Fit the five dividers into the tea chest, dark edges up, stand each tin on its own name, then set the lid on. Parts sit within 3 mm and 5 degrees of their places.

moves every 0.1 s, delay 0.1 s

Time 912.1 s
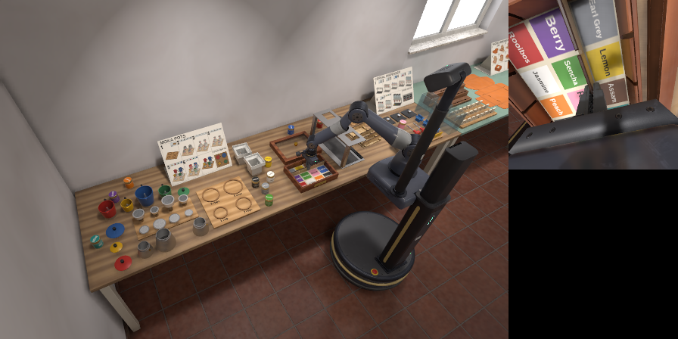C546 R596875607501600500455501589004e644749591

hold
hold
R501499499500500500521
hold
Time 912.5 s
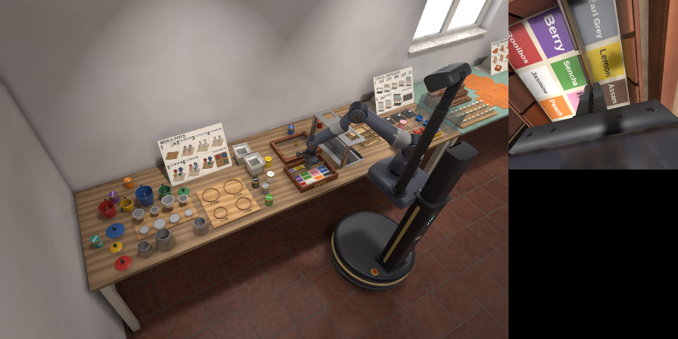C546 R596876607501600499455501589008e644749591

hold
hold
R501498500
R501495500
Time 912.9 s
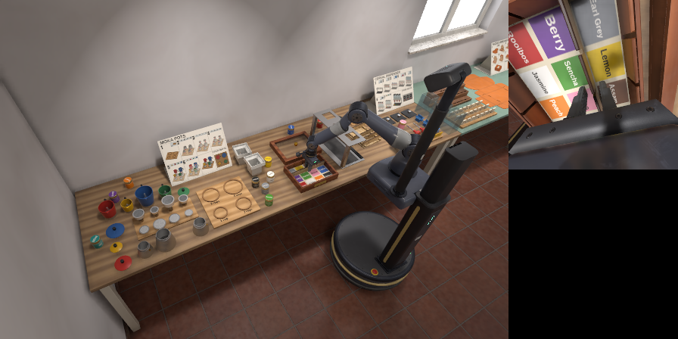C546 R596875607501600499455501589025e644749591

R501489500
R501477500
R502464500
R503453501
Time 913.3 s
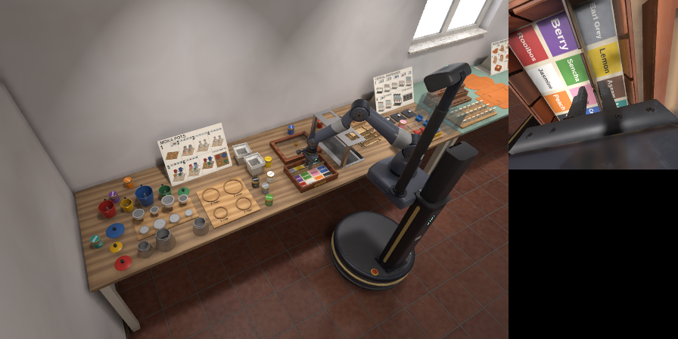C546 R596866607501600499455501589025e647742590

R504446502
R506444504
R510446505
R514447509
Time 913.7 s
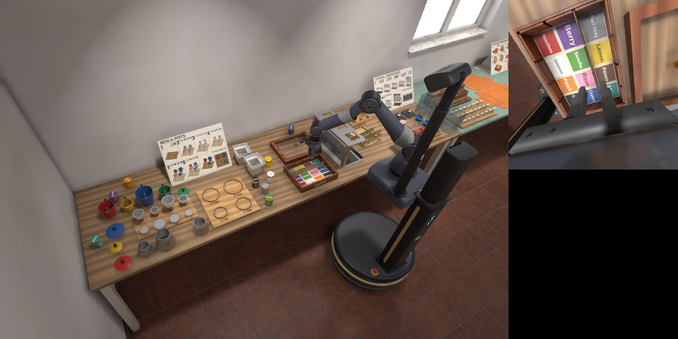C546 R599842608500600499455501589025e658727588

R519449513500499500500
R526456518
R533463522
R540475527500499499500
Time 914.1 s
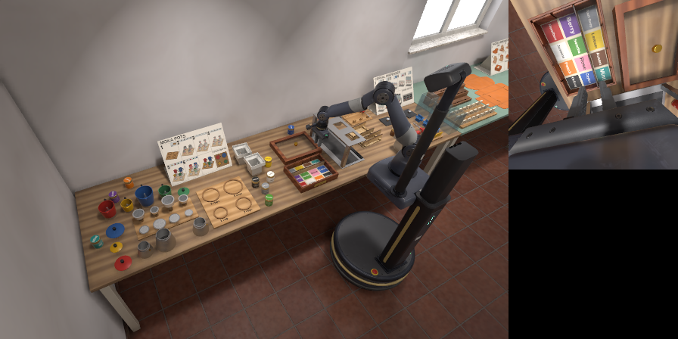C546 R607825614500600499454500589025e668717587

R544486530
R546494532
R547498532
R547500532501499500500
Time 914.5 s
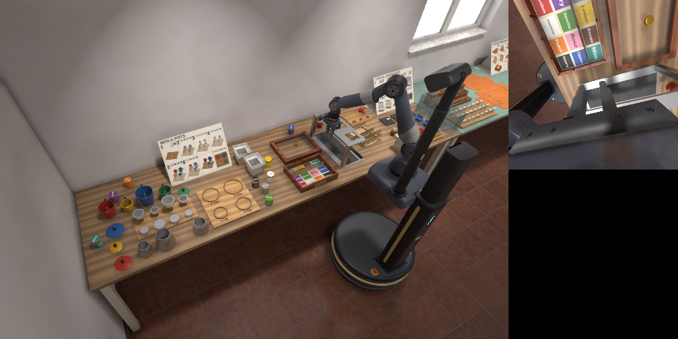C546 R627819627500600499453501588025e681709590

R547500532
R546499532
R547499532
R547499532500499499500
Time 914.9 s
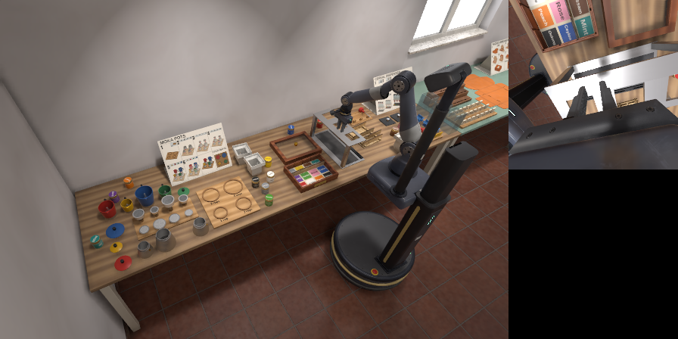C546 R649819643500600500452500588025e694706596

R547500532
R546500531
R546500531
R546499532501499500500
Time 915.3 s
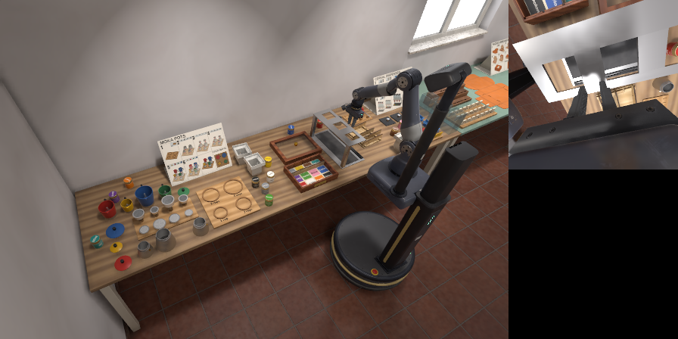C546 R667819655500600499452501587025e700705600

R546500532
R547500532
R546500532
R546501532500499499500
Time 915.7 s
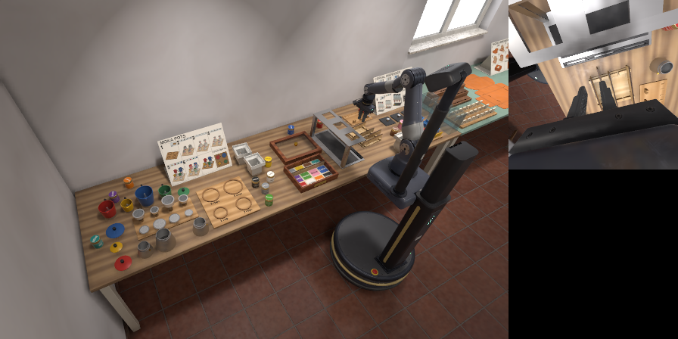C546 R690819671500600500451500587025e710707608

R545505531
R543514529
R540525526
R531536522501499500500
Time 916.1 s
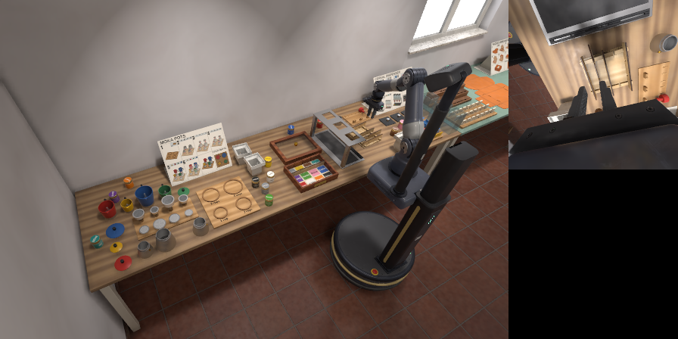C546 R709826684500600499450501587025e717714619

R524544517
R517550511
R511552507
R505547503
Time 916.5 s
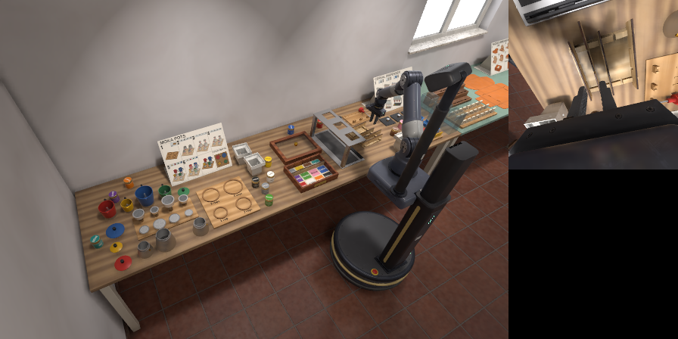C546 R717847690500600500449500586025e720726633

R502539501
R501528500
R501518499
R500508499
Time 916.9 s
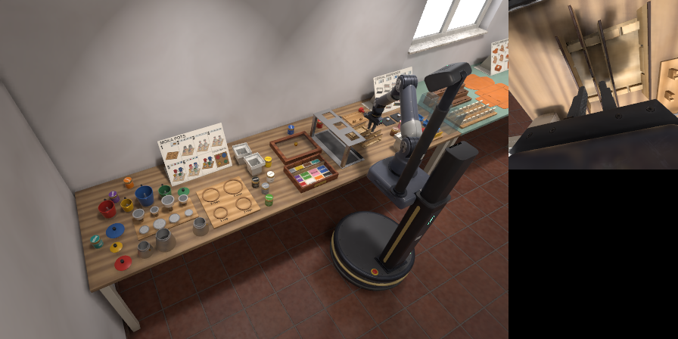C546 R718860690500600500449500586025e720733638

hold
hold
hold
R500503499
R501512499
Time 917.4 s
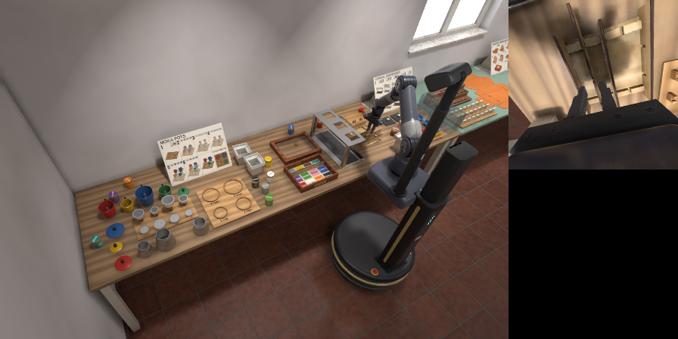C546 R718861690500600500449500586025e720735639

R501521499499500500500
R501527500
R500526500
R500520499
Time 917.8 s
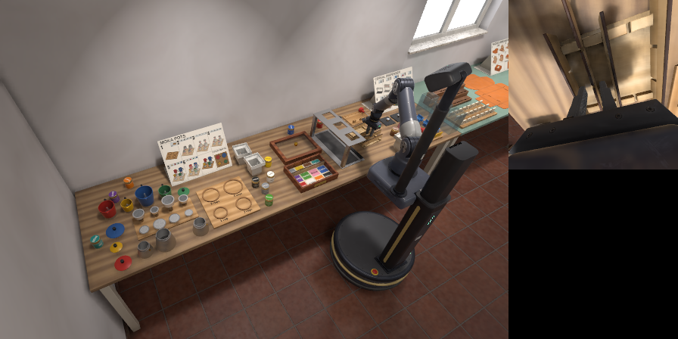C546 R718871690500600499449501586025e720741643

R500511499
R501504499
hold
hold
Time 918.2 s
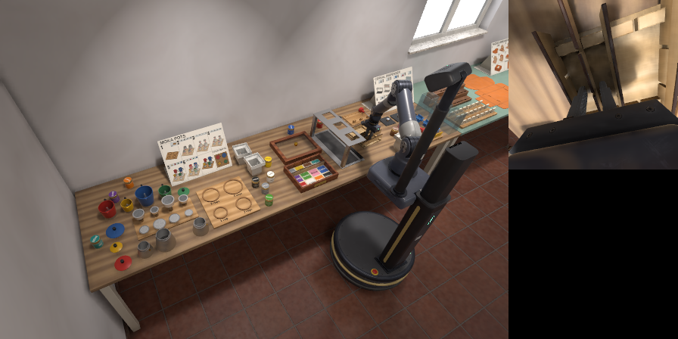C546 R718876690500600499449501586025e720746646

R500499499
hold
hold
R500499499500500500474
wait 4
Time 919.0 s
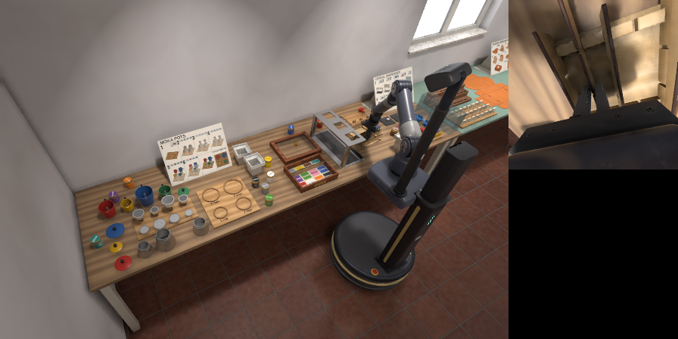C546 R718876690500600499449501586007e720745646

hold
R501496499
R501487499
R500474499
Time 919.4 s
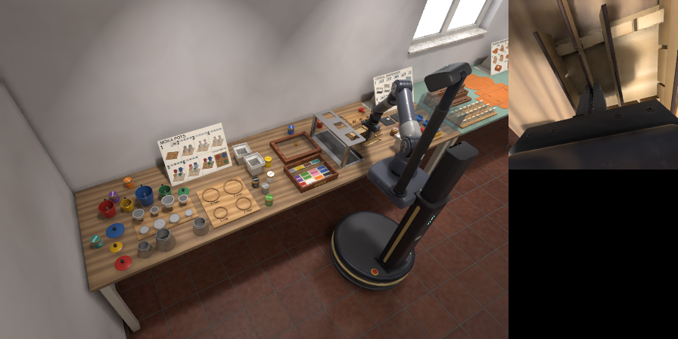C546 R718875690500600499449501586004e720745645

R500460499
R499450499
R498442497
R496440495
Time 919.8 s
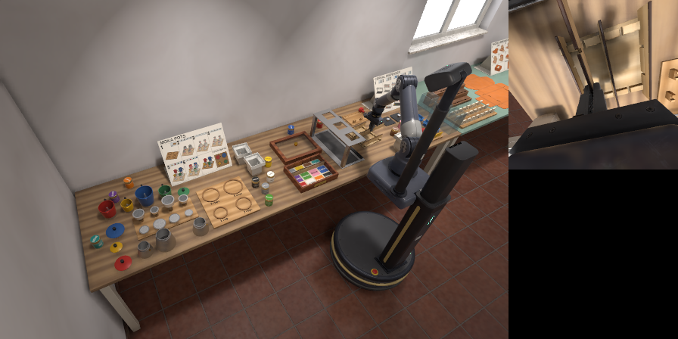C546 R718856690500600499449500586004e720734639

R493441492
R488441489
R483444484499501500500
R477450479
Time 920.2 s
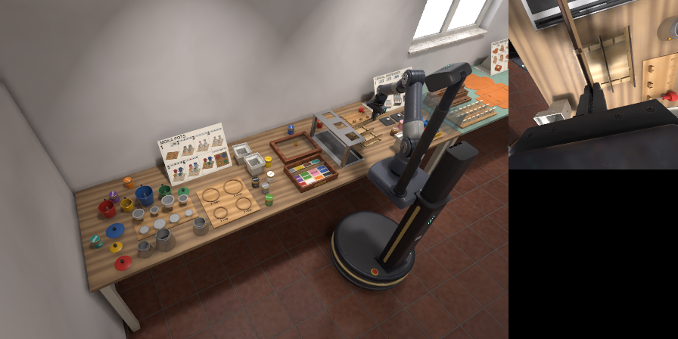C546 R714830686500600499449500586004e719718625

R469461472
R462472466500501501500
R458486462
R455495460
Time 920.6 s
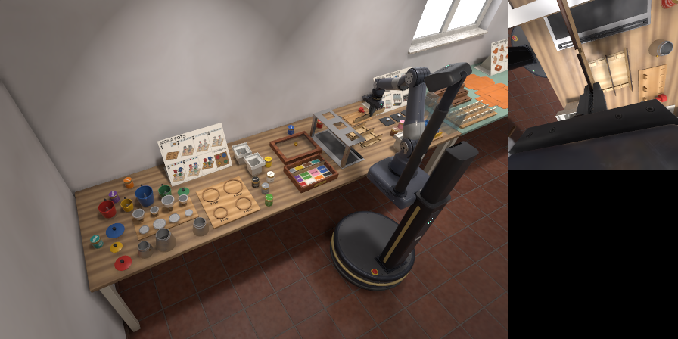C546 R699815673500600500451500587004e715707609

R454499459
R454500459499501501500
R455500460
R454500459500501501500
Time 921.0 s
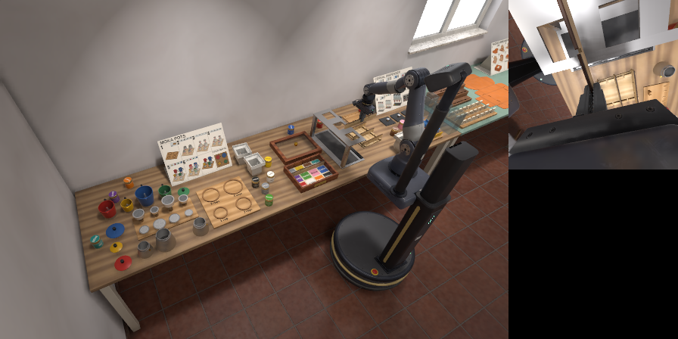C546 R676814654500600499451501587004e707702596

R454499460
R455500460
R454500459499501501500
R454500460
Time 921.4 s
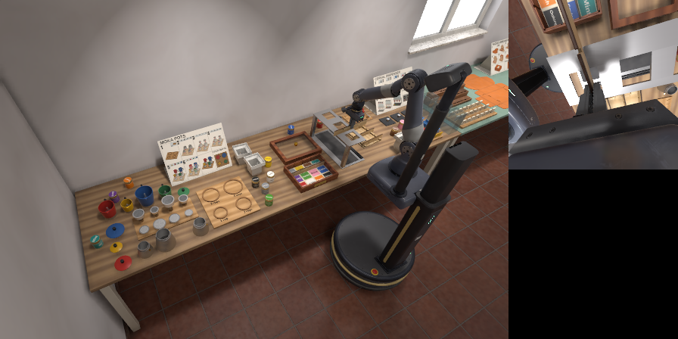C546 R656814636500600499452500588004e700701589

R454500460
R455500460
R455500460499501502500
R455501460
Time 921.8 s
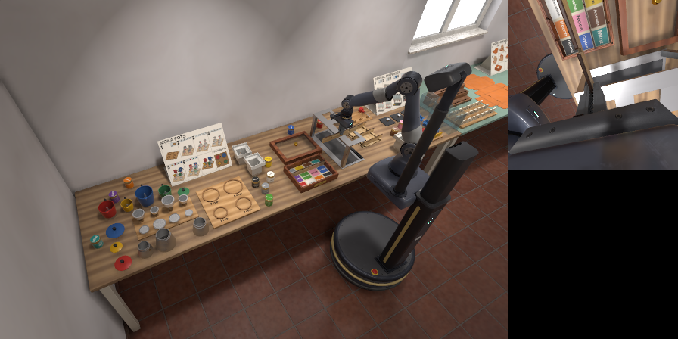C546 R635814618499600499453500588004e692703584

R455501460
R455508460
R458519463500501501500
R464531469
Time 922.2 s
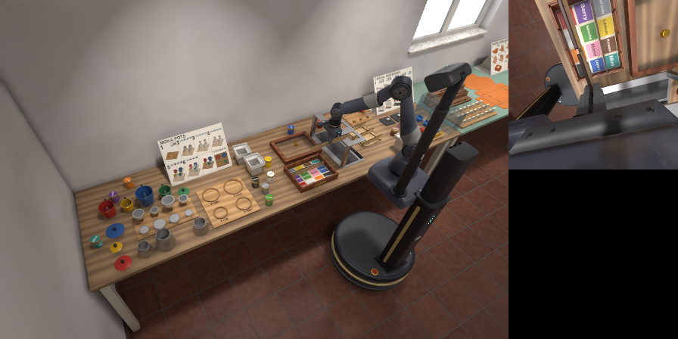C546 R618817603499600499454500589004e683706580

R471543476
R479552482
R487557488
R492555493500501501500
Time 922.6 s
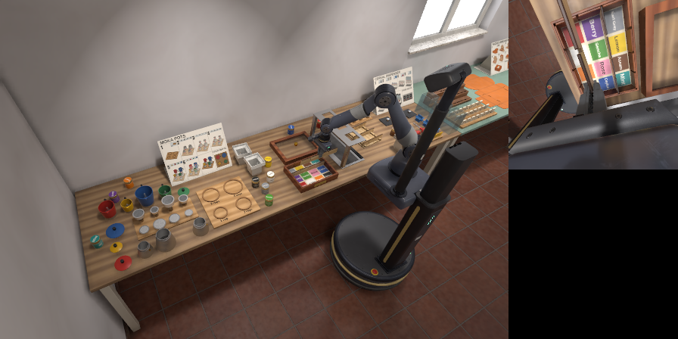C546 R606840593499600499454500589004e663719579

R496549497
R499541499500500501500
R500530500
R501519500
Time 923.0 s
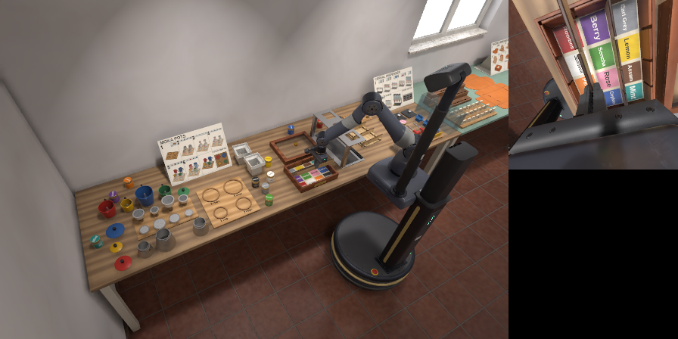C546 R604857592498600499455500589004e654728581

R501511500
R501506500
R501503500
R501501500
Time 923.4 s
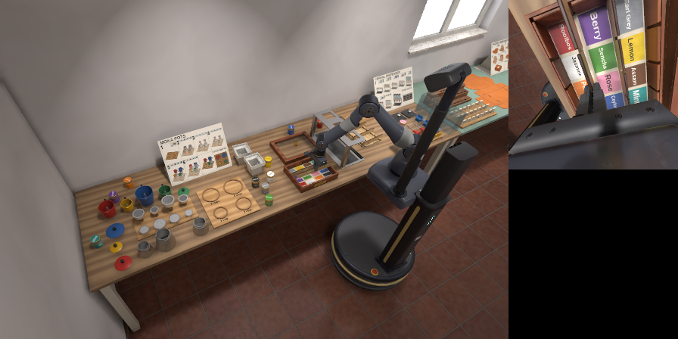C546 R604862592498600499455500589004e651732581

R501500500
hold
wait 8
R500500501499500500500
R500502501
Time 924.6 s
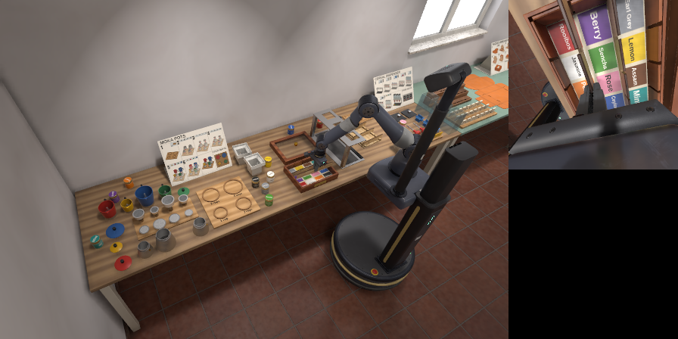C546 R604862592498600499455500589004e651733581

R501503501
R501503500
R501503500
R501503500
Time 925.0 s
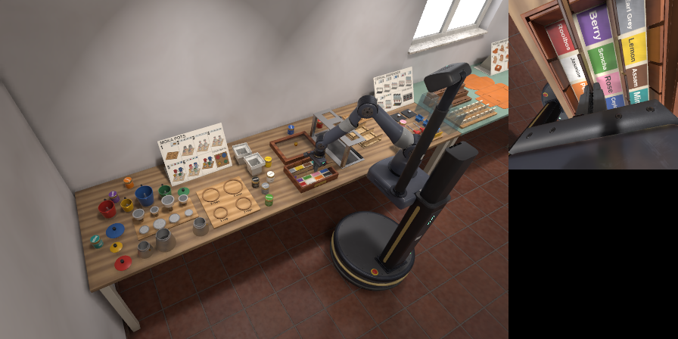C546 R604864592498600498455501589004e650734582

R502503500
R502502500
R502502500
R502502500
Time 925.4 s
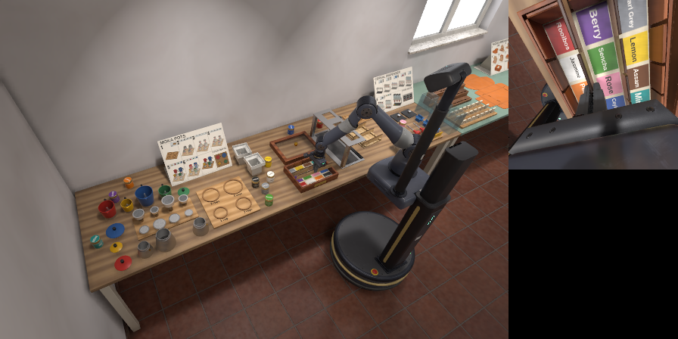C546 R604865592498600498455501589004e650735582

R502503500500500499500
R501503500
R501504500500500499500
R501505500501500498500
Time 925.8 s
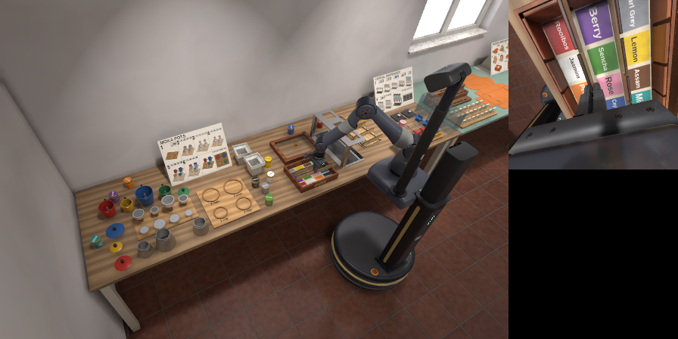C546 R604867592499600498455501589004e649736583

R501506499
R501505499
R501504499500500500500
R501505499
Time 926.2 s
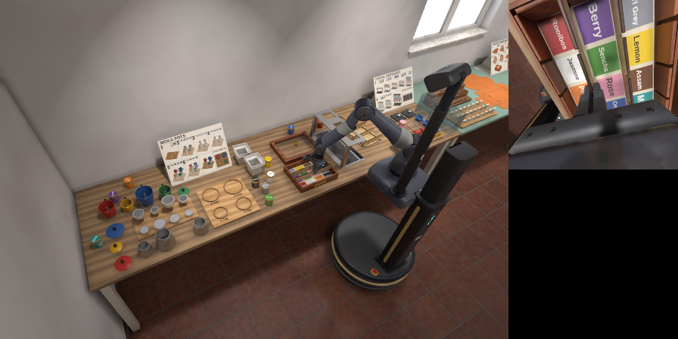C546 R604869592500600499455501589004e648738582

R501505499
R501505499
R501505499
R501505500
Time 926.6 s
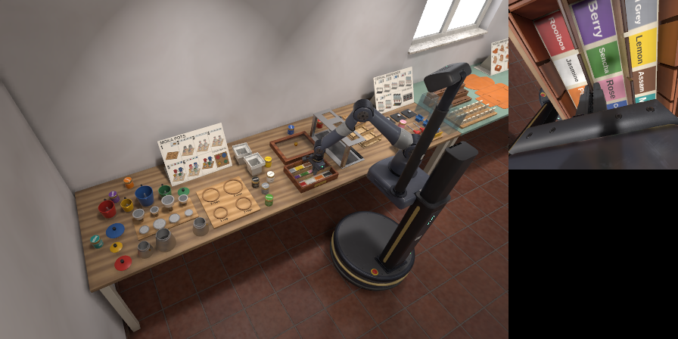C546 R604872592501600500455501589004e646740582

R501505500
R501505499
R501504499
R501504499
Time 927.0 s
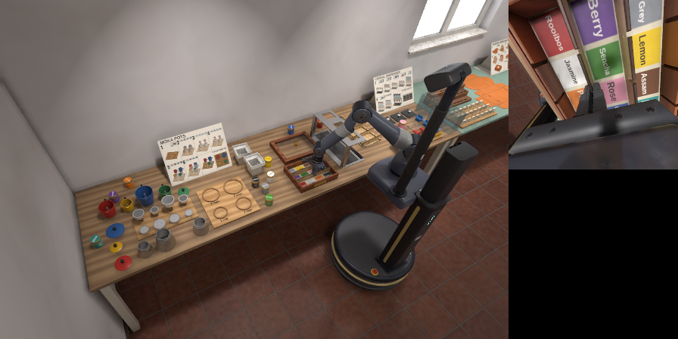C546 R604874592501600500455501589004e645742583

hold
hold
R502499500500500500521
hold
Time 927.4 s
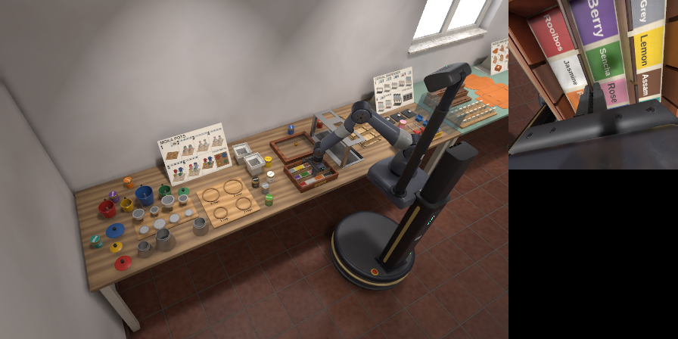C546 R604875592501600500455501589005e645743583

hold
hold
hold
R500496500
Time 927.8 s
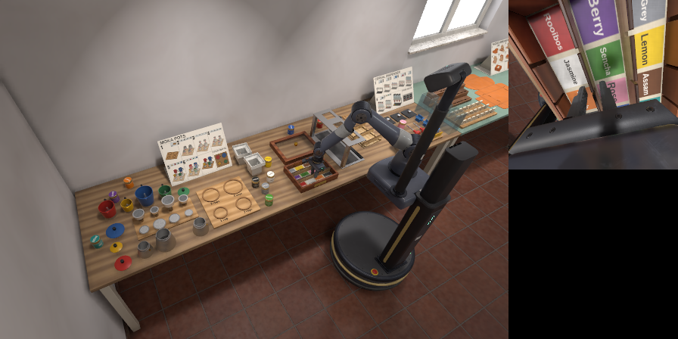C546 R604875592501600500455501589025e645743583

R500491500
R501480499
R501468500
R502457501
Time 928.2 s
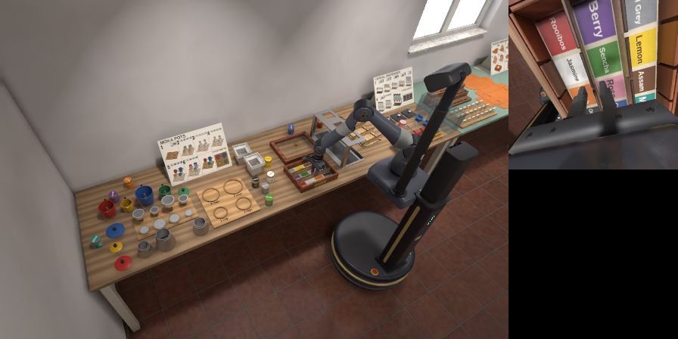C546 R604867592501600500455501589025e648737582

R503450502
R504446504
R507445507
R510448511
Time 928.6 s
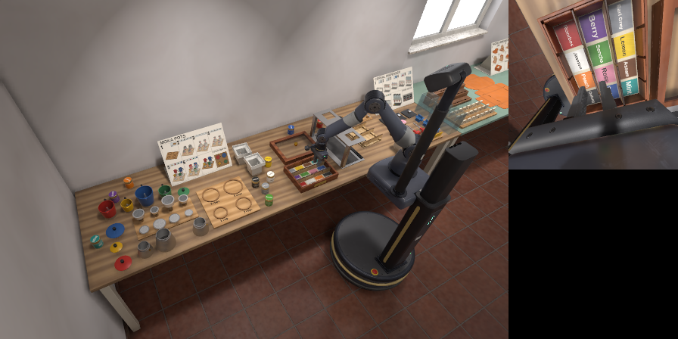C546 R606844594500600500455501589025e660722580

R512449516
R517454522500499500500
R522460529
R527472535
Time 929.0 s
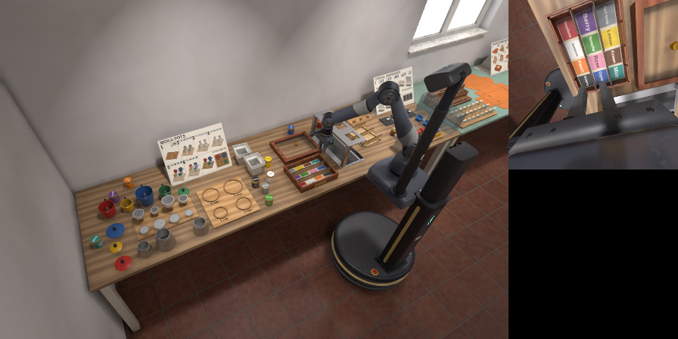C546 R611826602500600499454500589025e671713581

R531483540
R533492543500499499500
R533497543
R534499544
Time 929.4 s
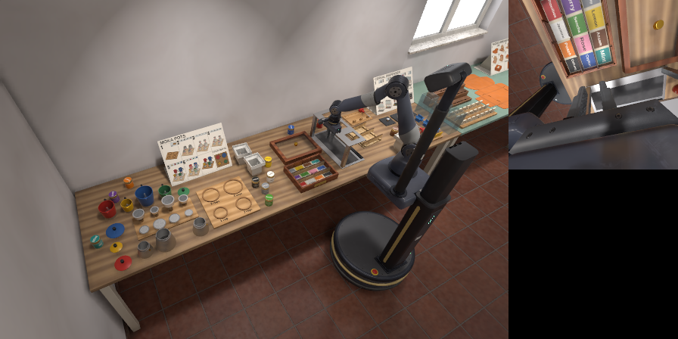C546 R626819621501600499453501588025e683708588

R534499544501500500500
R534500544501499500500
R534500544
R534500544
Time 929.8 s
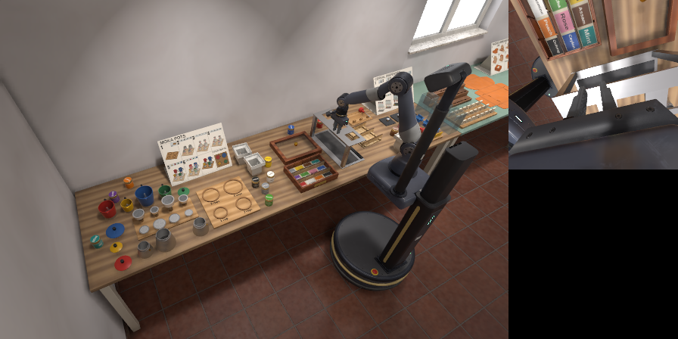C546 R639819638500600499452501588025e688707594

R534500544
R533499543
R533499543501499500500
R534499543
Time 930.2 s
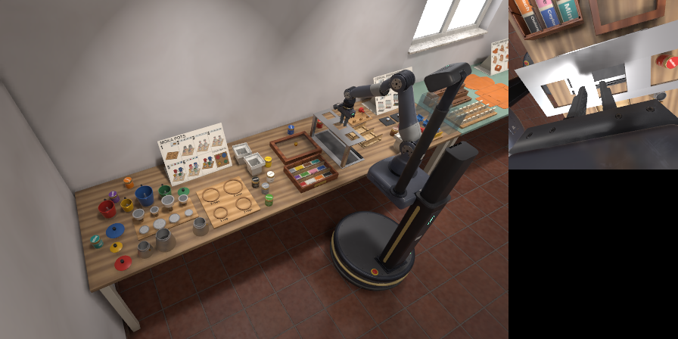C546 R656819660500600499452500588025e695710605

R533499543
R534500543
R534500543500499499500
R533500543
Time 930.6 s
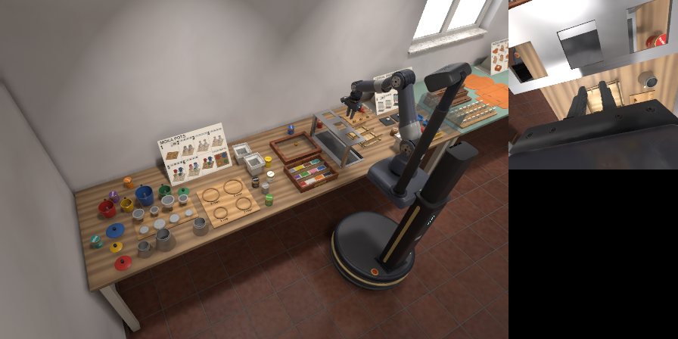C546 R671819679500600499451501587025e700714615

R533500544
R534501544
R534505542501499500500
R531514539
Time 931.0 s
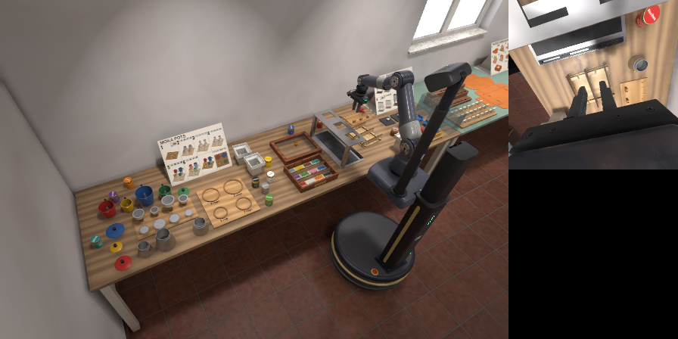C546 R685821698500600499450501587025e706722627

R528524536
R523535530
R518543523
R512548515501499500500
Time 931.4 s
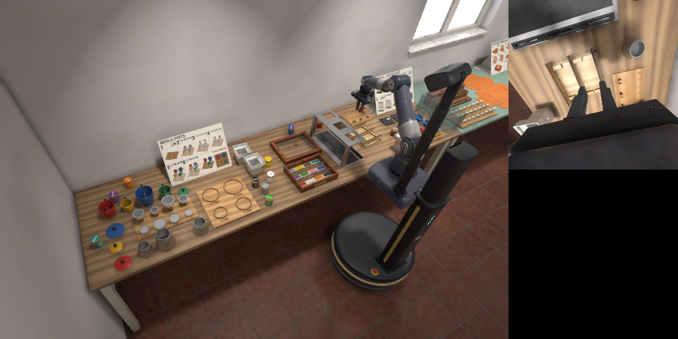C546 R695833711500600499450501586025e709732636

R509551510
R504547505
R502540502
R501530500
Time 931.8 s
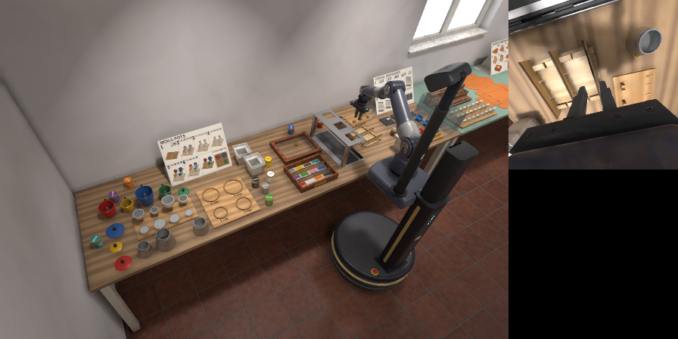C546 R698854715500600499449500586025e710747645

R501518499
R500509499
R500503499
hold
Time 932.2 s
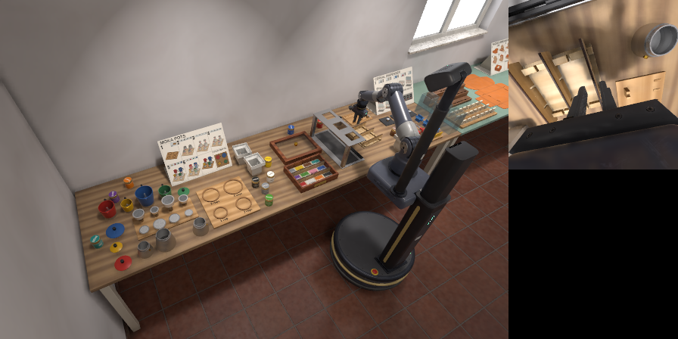C546 R698861715500600500449500586025e710752648

hold
hold
R500506499
R500516499499500500500
R500524499
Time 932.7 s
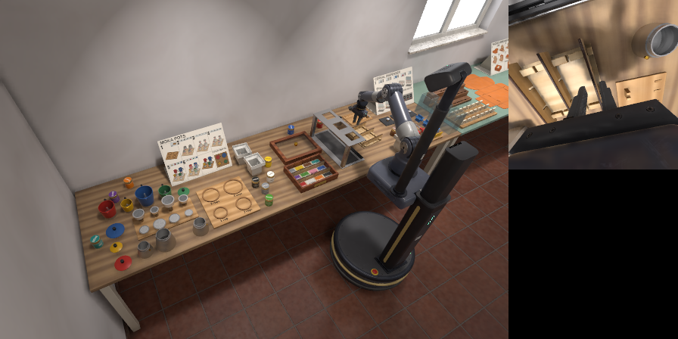C546 R698863715500600500449500586025e710753648

R501528498
R501524498
R500517499
R500508500
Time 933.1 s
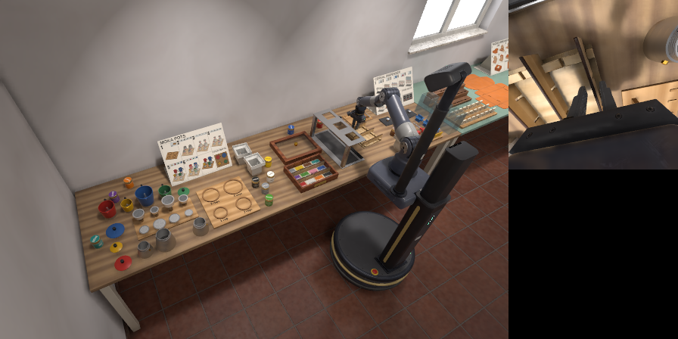C546 R698875715500600499449501586025e709763651

R500503499
hold
hold
R501499500500500500474
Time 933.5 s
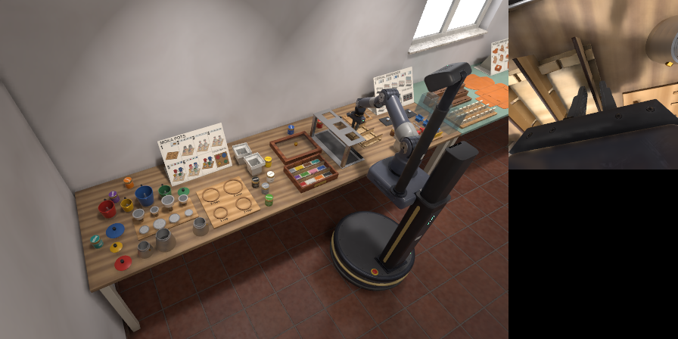C546 R698876715500600499449501586025e709763651

hold
R500499499
hold
hold
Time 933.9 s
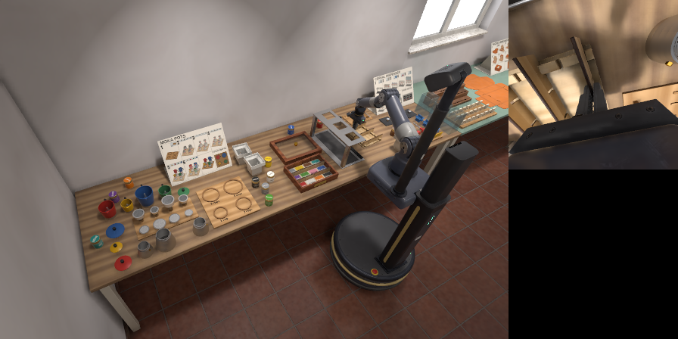C546 R698876715500600499449501586005e709763651

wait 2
R501493499
R501483499
R501469499
R500456499
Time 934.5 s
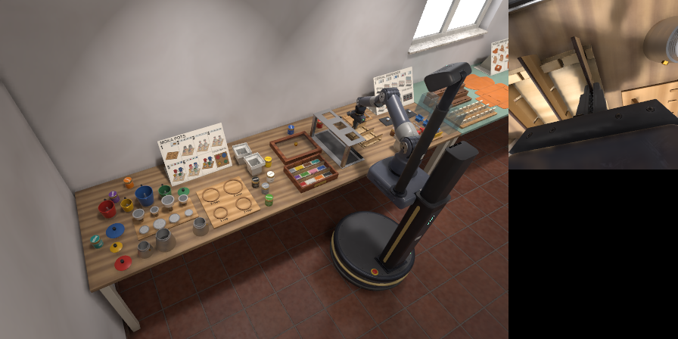C546 R698871715500600499449501586004e709758649

R499446498500498500500
R498441496499495500500
R496439494499492500500
R494441490500490500500
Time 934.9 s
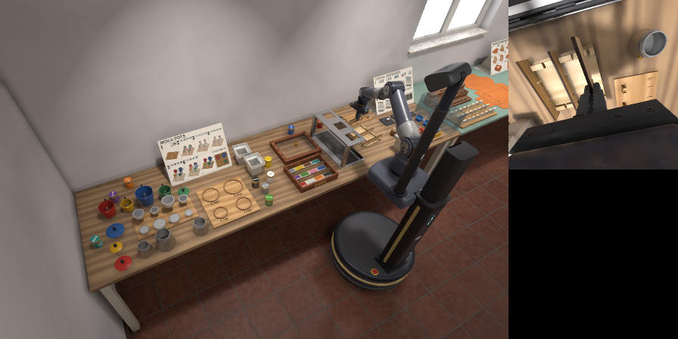C546 R697847714500600499445501583004e710742643

R489441484500488500500
R485445478499486500500
R480453471499485500500
R474463463499485500500
